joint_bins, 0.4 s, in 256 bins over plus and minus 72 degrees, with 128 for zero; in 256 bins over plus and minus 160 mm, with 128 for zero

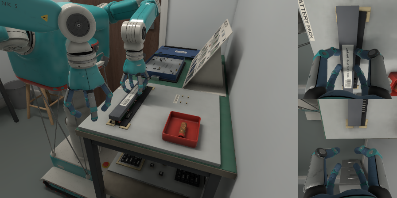R joints 121 89 -114 121 109 -75 90, 392 -350 112, 1 -1 -100, 73 -69 1, 50, tips 0 -32 123, 32 0 123, 0 32 123, -32 0 123. L joints 112 12 -90 78 -72 75 132, 404 -93 51, 1 0 -100, 69 73 1, 47, tips 0 31 123, 29 0 122, 0 -29 122, -32 0 123. Torso joints 322. Base. Camera 659 -661 385, -28 81 -52, 94 34 3

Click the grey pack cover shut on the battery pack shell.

128 128 128 128 128 128 128 101 128 128 128 128 128 128 128 128 128 128 128 128 127 127 127 128 127 127 128 64 128 128 128 128 128 128 128 128 128 128 128 128 128 128 128 128
